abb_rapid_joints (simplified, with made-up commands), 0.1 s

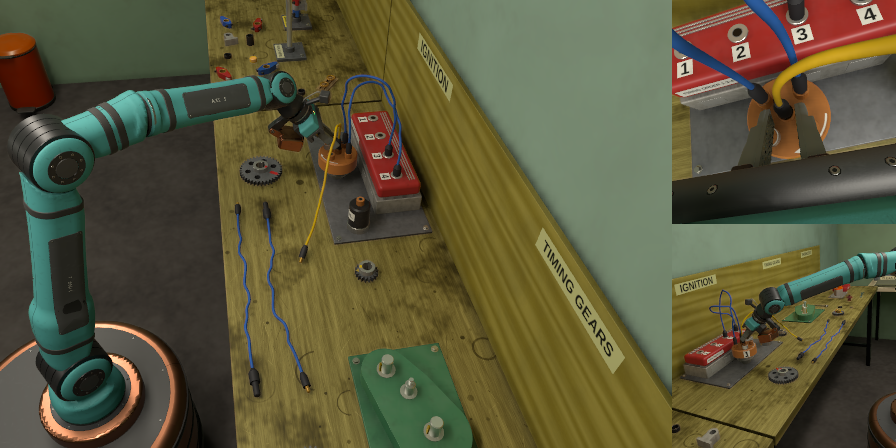R joints -34 8 96 -34 45 -126, 770 380 961, 67 -1 -74, -3 -100 -1, 24. Camera 513 -836 1884, 16 69 -71, 98 -19 3
MoveAbsJ [-34.4,8.4,95.8,-33.7,44.6,-126.0], v10, fine, tool0;
g_MoveTo 23.6;

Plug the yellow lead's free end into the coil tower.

MoveAbsJ [-35.0,6.7,96.2,-34.1,48.2,-117.6], v150, fine, tool0;
